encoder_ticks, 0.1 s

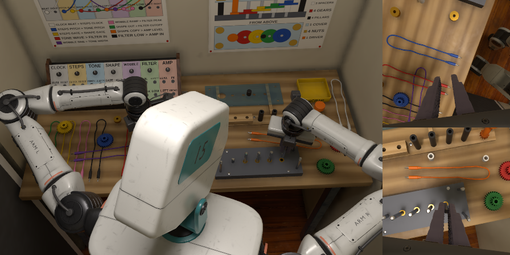R joints 107 42 -107 104 -89 76 -119, 504 -188 101, 20 0 -98, 0 -100 0, 8. L joints 115 56 -102 124 107 -90 22, 359 220 148, 0 0 -100, -70 -71 0, 23. Torso joints 362. Base. Camera -210 -135 1178, 54 20 -82, 30 -95 -3
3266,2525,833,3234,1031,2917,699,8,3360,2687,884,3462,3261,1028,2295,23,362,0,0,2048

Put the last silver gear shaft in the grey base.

3250,2523,826,3233,1015,2902,704,0,3360,2687,884,3462,3261,1028,2295,23,362,0,0,2048
